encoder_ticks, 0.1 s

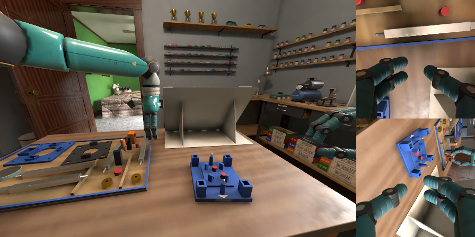R joints 57 65 -45 84 -53 65 107, 515 -187 159, 3 81 -59, 2 59 81, 22, tips 0 -20 146, 12 19 146, -12 19 146. L joints 80 54 -67 75 -95 85 58, 562 261 94, -1 0 -100, 93 36 -1, 22, tips 0 20 145, 12 -19 147, -12 -19 147. Torso joints 470. Base. Head 19 17. Camera 196 31 286, 90 32 -30, 33 -94 0
2700,2789,1534,3004,1449,2788,3260,22,0,-20,146,12,19,146,-12,19,146,2957,2666,1284,2897,968,3015,2706,22,0,20,145,12,-19,147,-12,-19,147,470,0,0,2048,2269,2244

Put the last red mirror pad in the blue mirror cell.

2700,2788,1534,3003,1449,2789,3260,22,0,-21,145,12,19,146,-12,19,146,2938,2696,1291,2840,976,3002,2665,22,0,19,145,12,-19,147,-12,-19,146,470,0,0,2048,2269,2244
